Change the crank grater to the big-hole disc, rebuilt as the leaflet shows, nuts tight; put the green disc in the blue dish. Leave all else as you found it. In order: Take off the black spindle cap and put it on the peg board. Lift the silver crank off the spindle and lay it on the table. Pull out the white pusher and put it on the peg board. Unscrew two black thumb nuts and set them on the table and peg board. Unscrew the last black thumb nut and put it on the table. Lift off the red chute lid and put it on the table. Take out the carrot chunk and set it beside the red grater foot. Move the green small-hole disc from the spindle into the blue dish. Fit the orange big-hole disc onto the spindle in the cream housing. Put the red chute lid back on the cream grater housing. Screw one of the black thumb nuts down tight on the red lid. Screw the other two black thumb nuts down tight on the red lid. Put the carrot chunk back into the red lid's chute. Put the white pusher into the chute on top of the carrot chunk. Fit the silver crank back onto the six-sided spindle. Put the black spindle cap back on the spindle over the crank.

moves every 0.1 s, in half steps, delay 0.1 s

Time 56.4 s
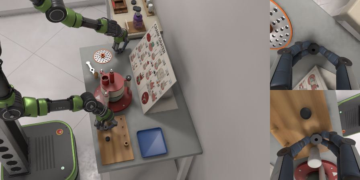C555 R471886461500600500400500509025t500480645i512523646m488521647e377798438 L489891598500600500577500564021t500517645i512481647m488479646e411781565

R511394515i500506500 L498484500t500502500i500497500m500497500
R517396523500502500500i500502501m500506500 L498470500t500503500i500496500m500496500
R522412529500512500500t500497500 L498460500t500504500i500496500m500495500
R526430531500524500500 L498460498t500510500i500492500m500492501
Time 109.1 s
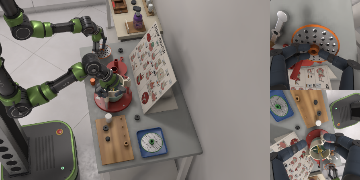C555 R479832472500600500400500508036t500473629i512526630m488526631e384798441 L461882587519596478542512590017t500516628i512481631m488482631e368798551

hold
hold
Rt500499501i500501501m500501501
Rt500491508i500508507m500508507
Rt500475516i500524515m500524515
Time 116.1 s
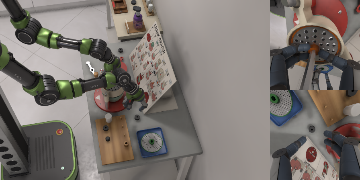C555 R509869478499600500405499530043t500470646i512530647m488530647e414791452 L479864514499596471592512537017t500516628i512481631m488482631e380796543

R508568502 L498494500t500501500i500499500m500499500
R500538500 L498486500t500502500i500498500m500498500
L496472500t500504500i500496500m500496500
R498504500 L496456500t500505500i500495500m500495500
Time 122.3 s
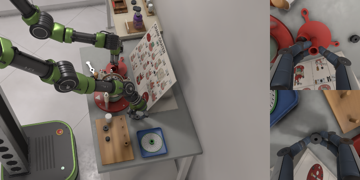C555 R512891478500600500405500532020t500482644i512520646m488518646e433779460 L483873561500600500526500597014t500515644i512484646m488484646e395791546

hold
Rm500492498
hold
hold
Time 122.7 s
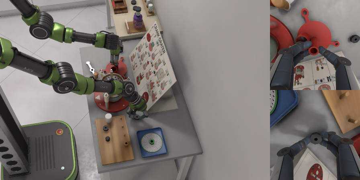C555 R511890478500600500405500532020t500482644i512520646m488517646e432780459 L483873561500600500526500597014t500515644i512484646m488484646e395791546

L498480500
L498456500
L500420500
L500390498
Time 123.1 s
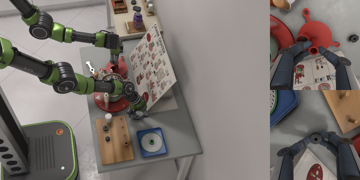C555 R511890478500600500405500532020t500482644i512520646m488517646e432780459 L483870561500600500526500597014t500515644i512484646m488484646e394792546

L500368498
L498358498
L496356498
L498354496
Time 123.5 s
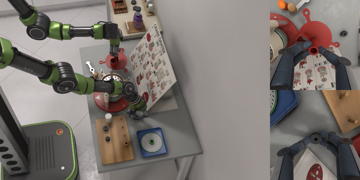C555 R511890478500600500405500532020t500482644i512520646m488517646e432780459 L483849561500600500526500597014t500515644i512484646m488484646e391793546

L497358486
L497364476
L496388464502508500500
L494410456502516500500
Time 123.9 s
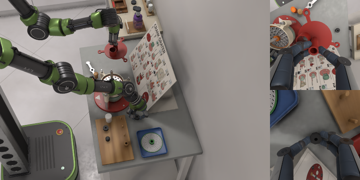C555 R511890478500600500405500532020t500482644i512520646m488517646e432780459 L483826559500600500526500597014t500515644i512484646m488484646e394792545

L495434450500530502500
L493448448500540502500
L493458444500546502500
L493464440500550500500
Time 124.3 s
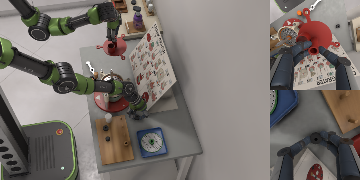C555 R511890478500600500405500532020t500482644i512520646m488517646e432780459 L482816552500600500539500592014t500515644i512484646m488484646e395791543

L494470432500550500500
L492476427498550500500
L492480423498550500500
L492484421498550500500
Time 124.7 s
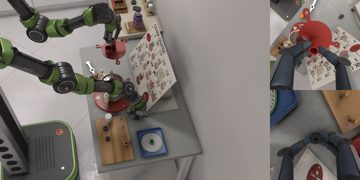C555 R511890478500600500405500532020t500482644i512520646m488517646e432780459 L481811539500600501566500575014t500515644i512484646m488484646e393792540

L492484419500550500500
L492486419500550500500
L492486423500550500500
L492488429498548500500
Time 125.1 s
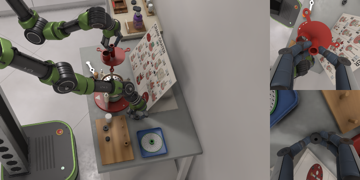C555 R511890478500600500405500532020t500482644i512520646m488517646e432780459 L480809528500600501583500557014t500515644i512484646m488484646e392792538

L491496439498542500500
L493506450498534500500
L494522466
L495532476
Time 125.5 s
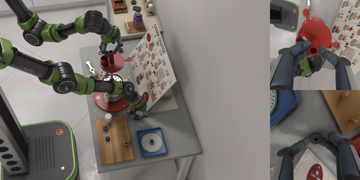C555 R511890478500600500405500532020t500482644i512520646m488517646e432780459 L480808516500600501595500532014t500515644i512484646m488484646e390792536

L497528488
hold
hold
Rt500510497i500487496m500492497
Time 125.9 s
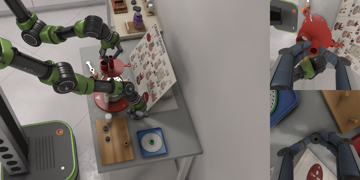C555 R511890478500600500405500532020t500482644i512520646m488517646e432780459 L479813514499600500595500530014t500515644i512484646m488484646e389793536

hold
hold
L498506500500498502500
L496516500500496506500
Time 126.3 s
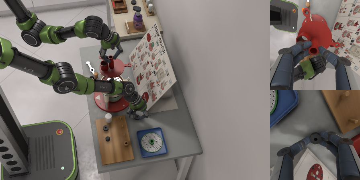C555 R511890478500600500405500532020t500481644i512519646m488517646e432780459 L479813514499600500595500530014t500515644i512484646m488484646e389793536

L496526500
L498536500
L498552500
L498568500
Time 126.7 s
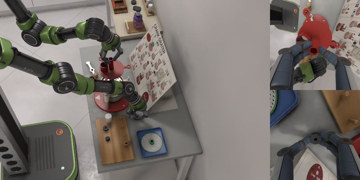C555 R511890478500600500405500532020t500481645i512519646m488517645e432780459 L479817514497600500595503532014t500515644i512484646m488484646e389793536

L496582502
L496588502
L496576502
L498560500
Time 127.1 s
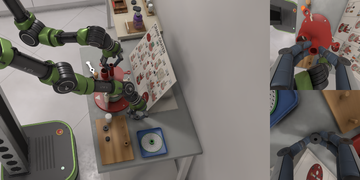C555 R511890478500600500405500532020t500481645i512519646m488517645e432780459 L479829514496600500595503532014t500515644i512484646m488484646e386794537

L498544500
L498536500
L498530500
L498526500
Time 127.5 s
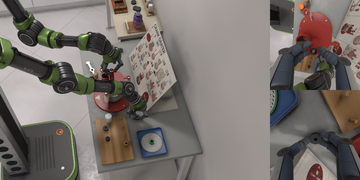C555 R511890478500600500405500532020t500481645i512519646m488517645e432780459 L479838514497600500595503532014t500515644i512484646m488484646e384795538

L498516500
L498508500
hold
hold
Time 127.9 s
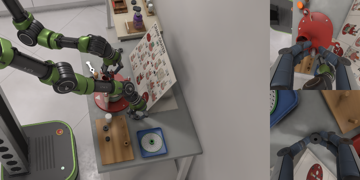C555 R511890478500600500405500532020t500481645i512519646m488517645e432780459 L479842514497600500595503532014t500515644i512484646m488484646e384795538

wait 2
Lt500492497i500508497m500508497
Lt500497499i500503499m500503499
L498494500t500501500i500499500m500499500
L498478500t500502500i500498500m500498500
R496494500 L498458502t500503500i500497500m500497500
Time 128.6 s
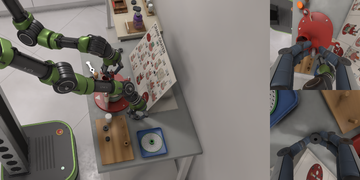C555 R511890478500600500405500532020t500481645i512519646m488517645e432780459 L479842514497600500595503532016t500516645i512483646m488483646e383795538

R498480500 L498432508t500504500i500496500m500496500
R496458500 L499418520500498500500t500512500i500489500m500488500
R496428506 L502432542500496500500m500490500
R491402516 L504460564500492500500t500509500
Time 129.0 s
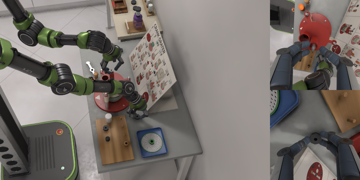C555 R512887478500600500405500532020t500481645i512519646m488517645e425785457 L480832516497600500594503533031t500524645i512476647m488476646e385795538

R486386535500502500500 L507504589500488500500t500504501m500497500
R481382553500506500500 L508538607500484500500
R476390575498516500500 L509560619500484498500
R473402591498528500500 L511570621500484498500
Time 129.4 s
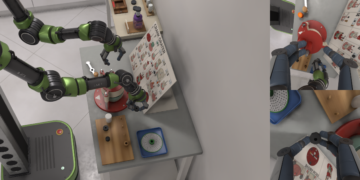C555 R510871482500600500406500533020t500481645i512519646m488517645e417789455 L481831528497600499593503538042t500530645i512471647m488471646e384795541

R470414605500532500500 L511572621500486498500
R468422610500532500500 L509572621502486498500
R468428610500530502500 L509572619502486498500
R468436604500528502500 L509572619502484496500
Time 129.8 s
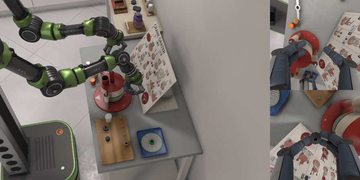C555 R506856498501600500412501547020t500481645i512519646m488517645e417788462 L483843548497600499589503546042t500530646i512471647m488471646e383795546

R473452591500524502500 L511570619502484496500
R478474573500520500500 L511570619502484496500
R483500547500514500500 L511570619502486498500
R488520527i500488495m500494498 L512572617502486498500
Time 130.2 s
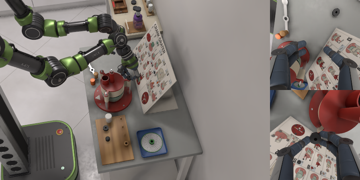C555 R501848514500600500420501559020t500481645i512519646m488517645e419783471 L485855568499600499585502553042t500530646i512470647m488471646e385795550

R493522512 L512572617502484498500
L510574613502482496500
L509582597502486498500
L506588576502492498500
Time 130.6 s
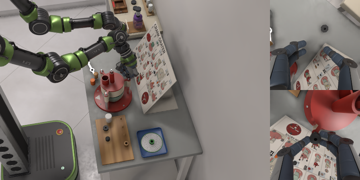C555 R500851518500600500422501562020t500481645i512519646m488517645e421781474 L488867587499600499579501561042t500530646i512470647m488471646e392792556

L503580548502496498500
L501564524
L500538506
R498498496 L498516500
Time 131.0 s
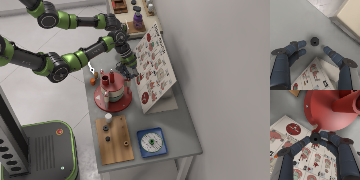C555 R500851518500600500422500562020t500481645i512519646m488517645e421782474 L489881598500600500577500564042t500530646i512470647m488471646e401788561

hold
hold
hold
hold
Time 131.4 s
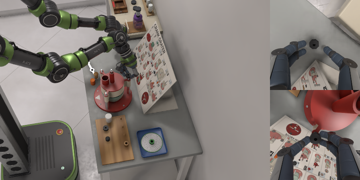C555 R500851518500600500422500562020t500481645i512519646m488517645e421782474 L489883598500600500577500564042t500530646i512470647m488471646e402787562

hold
hold
R500500498 L498496496
hold
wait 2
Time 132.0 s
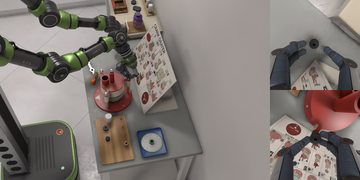C555 R500851518500600500422500562020t500481645i512519646m488517645e421781474 L489883598500600500577500564042t500530646i512470647m488471646e402787562

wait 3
R498504498
R498508498
R498512498
R500512498
R500512498
